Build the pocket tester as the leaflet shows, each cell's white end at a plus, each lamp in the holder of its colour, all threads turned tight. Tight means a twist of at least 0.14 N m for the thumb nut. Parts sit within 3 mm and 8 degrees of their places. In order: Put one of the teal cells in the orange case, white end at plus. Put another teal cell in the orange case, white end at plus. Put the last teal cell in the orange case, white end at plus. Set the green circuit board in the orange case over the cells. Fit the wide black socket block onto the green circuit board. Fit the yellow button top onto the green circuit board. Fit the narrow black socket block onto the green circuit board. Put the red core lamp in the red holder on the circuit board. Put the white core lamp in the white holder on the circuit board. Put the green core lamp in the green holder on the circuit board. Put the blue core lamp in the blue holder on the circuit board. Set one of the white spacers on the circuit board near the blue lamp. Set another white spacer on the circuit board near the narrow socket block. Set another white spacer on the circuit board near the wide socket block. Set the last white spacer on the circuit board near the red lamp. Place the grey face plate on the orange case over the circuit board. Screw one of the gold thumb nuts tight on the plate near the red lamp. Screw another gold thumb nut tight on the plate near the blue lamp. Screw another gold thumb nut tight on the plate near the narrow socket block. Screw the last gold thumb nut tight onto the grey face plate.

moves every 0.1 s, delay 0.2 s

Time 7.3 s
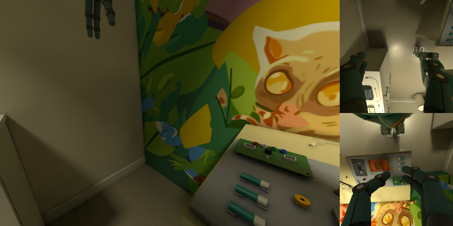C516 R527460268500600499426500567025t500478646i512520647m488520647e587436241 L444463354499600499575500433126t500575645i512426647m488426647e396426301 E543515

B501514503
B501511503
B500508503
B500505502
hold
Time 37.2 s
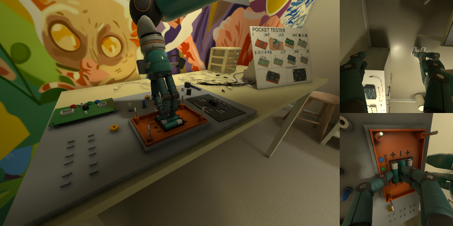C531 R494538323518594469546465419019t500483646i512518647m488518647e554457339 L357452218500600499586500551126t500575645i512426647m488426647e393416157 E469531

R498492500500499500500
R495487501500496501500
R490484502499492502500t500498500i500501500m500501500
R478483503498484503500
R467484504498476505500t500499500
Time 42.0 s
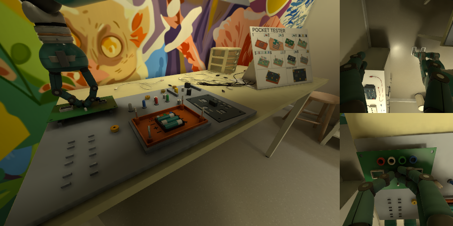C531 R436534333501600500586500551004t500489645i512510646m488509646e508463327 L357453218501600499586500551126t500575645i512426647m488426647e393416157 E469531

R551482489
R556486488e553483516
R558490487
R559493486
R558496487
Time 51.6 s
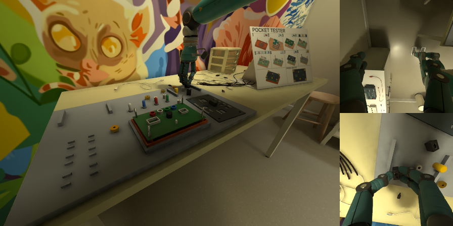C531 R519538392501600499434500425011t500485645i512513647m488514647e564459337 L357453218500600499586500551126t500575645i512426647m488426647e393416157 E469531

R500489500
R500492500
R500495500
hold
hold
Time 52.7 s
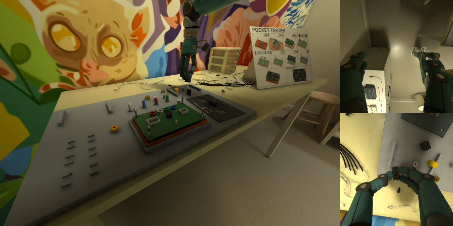C531 R519531392501600499434500425011t500485645i512512646m488514647e565456337 L357453218500600499586500551126t500575645i512426647m488426647e393416157 E469531

R493492482500471499500
R491492477499463498500
R489493473499457498500
R488495471499455499500
R488496472498455499500
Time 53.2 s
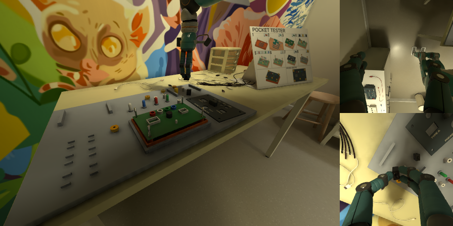C531 R516527384503600499473500404011t500485645i512512646m488514647e569452336 L357453218500600499586500551126t500575645i512426647m488426647e393416157 E469531

R488497472498455498500
R488498471498454498500e501495499
R488498471497454499500e501495499
R488498471497455499500e499497500
R489499471497455499500e496499501
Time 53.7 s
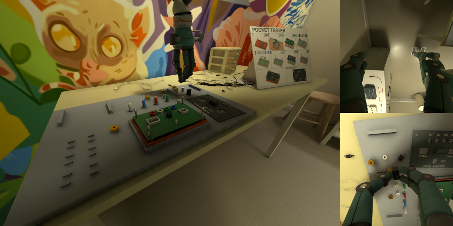C531 R509525367506600500563496423011t500485645i512512646m488514647e571450335 L357452218500600499586500551126t500575645i512426647m488426647e393416157 E469531

R489499472497454499500
R488500472497454499500
R488501471496455498500
R488500471496455498500i500494498m500493498
R488500472496454499500e491498502
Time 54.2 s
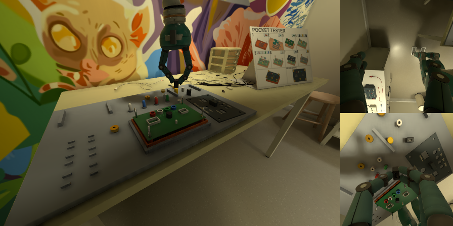C531 R502525351508600500600492500011t500485645i512512646m488514647e568450336 L357453218500600499586500551126t500575645i512426647m488426647e393416157 E469531

R489501471495454499500
R489501471495455499500
R488501471495455499500
R488502472495455499500
R488503472494455499500e483503503
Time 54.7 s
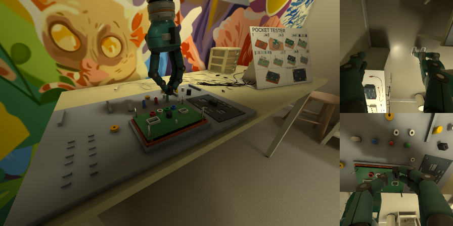C531 R496525336510600499570494571011t500485645i512512647m488513647e563450337 L357453218500600499586500551126t500575645i512426647m488426647e393416157 E469531

R489503472494455499500e481502502
R489504472494456499500e481503502
R489504474495459499500
R492506479496468499500
R494504486497478500500
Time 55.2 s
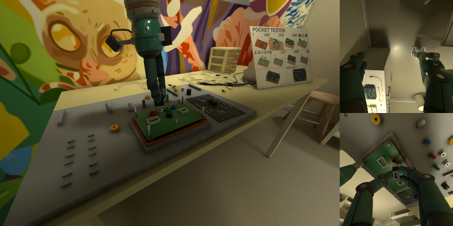C531 R490526321512599498491503600011t500485645i512512647m488513647e553452338 L357452218500600499586500552126t500575645i512426647m488426647e393416157 E469531

R497505492497487500500
R498504496498493500500
hold
R500501500
hold
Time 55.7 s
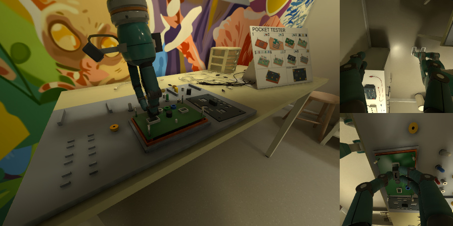C531 R490530311514599497453509588011t500485645i512512647m488513647e550456337 L360454215500600499585500552126t500575645i512426647m488426647e397418154 E469531

hold
hold
R500502499
R500504499
R500504499
R500503500
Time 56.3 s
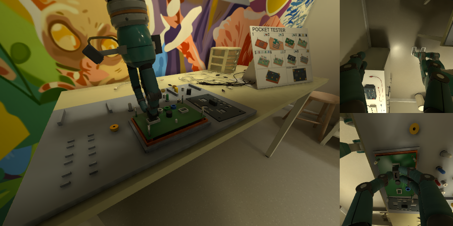C532 R490533309514599497454509588011t500485645i512512647m488513647e551459334 L360456214500600499586500551126t500575645i512426647m488426647e396420153 E469531

hold
R500501500
R499501500
R498500501
R498500501
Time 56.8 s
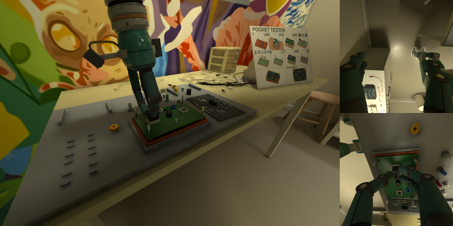C532 R490535309514599497454509588011t500485645i512512647m488513647e551460334 L360456214500600499586500551126t500575645i512426647m488426647e396420153 E469531

hold
R499501500t500507498m500493497
hold
R500502500501500500500
R501502500501500502500
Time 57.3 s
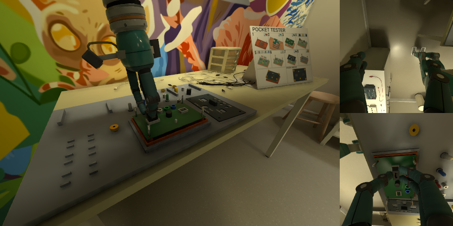C532 R490535309514599497454509588011t500485645i512512647m488513646e550460334 L360456214500600499586500551126t500575645i512426647m488426647e396420153 E469531

R502501499502500505500
R503501499504500507500
R504501499504500507500
R503500499503500507500
R501500499
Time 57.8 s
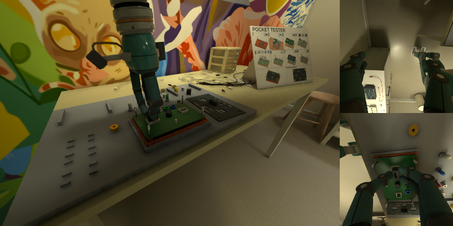C532 R491536309505600502454500589011t500485645i512512647m488513646e555460334 L360456214501600499586500551126t500575645i512426647m488426647e396420153 E469531

hold
R500500500500500500500
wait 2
R500501500
R500502500
hold
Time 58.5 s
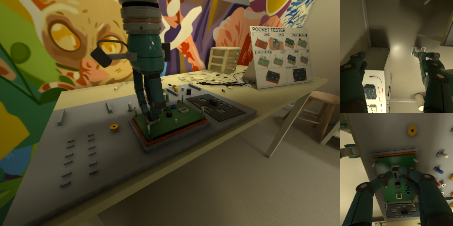C532 R491536309501600504454497589011t500485645i512512647m488513646e557460334 L360456214500600499586500551126t500575645i512426647m488426647e396420153 E469531

R500501500t500506498i500496499m500495498
Rt500502499i500499499m500498499
Rt500499500i500501500m500501500
Rt500498500i500502500m500502500
Rt500497500i500503500m500503500
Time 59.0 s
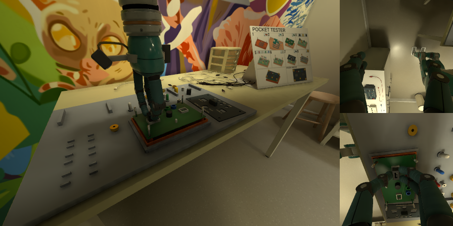C532 R491536309501600504454497589012t500484645i512513647m488514646e557461334 L360456214500600499586500551126t500575645i512426647m488426647e396420153 E469531

Rt500497500i500503500m500503500
Ri500504500
Rt500499500m500502500
R500499500
R500496500
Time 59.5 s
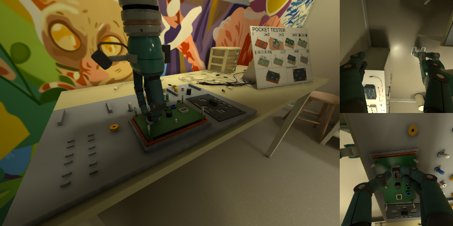C532 R491536309502600504454497589020t500480646i512518647m488517646e557461334 L360456214500600499586500551126t500575645i512426647m488426647e396420153 E469531

R500492500t500499500i500501500m500502500
R501487503i500501500
R504484510500501500500
R509487527500503500500
R513491545499505500500e528489496
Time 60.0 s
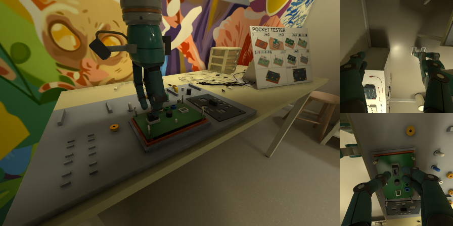C532 R491532310501600504454497589022t500480646i512519647m488519646e558459334 L360456214500600499586500551126t500575645i512426647m488426647e396420153 E469531

R517496556499505500500e529492495
R519499561499506501500e526495494
R520503562499506500500
R519506562500506500500
R519512560499506500500
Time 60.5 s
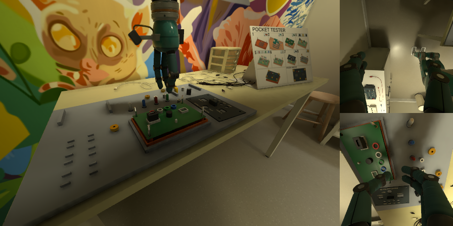C532 R500529337501600502463499593023t500480646i512519647m488520647e571454332 L360456214500600499586500551126t500575645i512426647m488426647e396420153 E469531

R517512557499506500500
R513513543500504500500
R509514528501503500500
R504512515
R502509506
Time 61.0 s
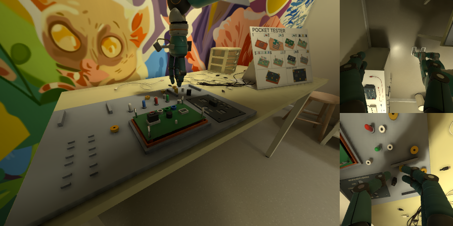C531 R506531370501600499472501596023t500480646i512519647m488520647e569455336 L357453218500600499586500551126t500575645i512426647m488426647e393416156 E469531

R500504502
hold
hold
hold
R500502500
R500505500499500500500
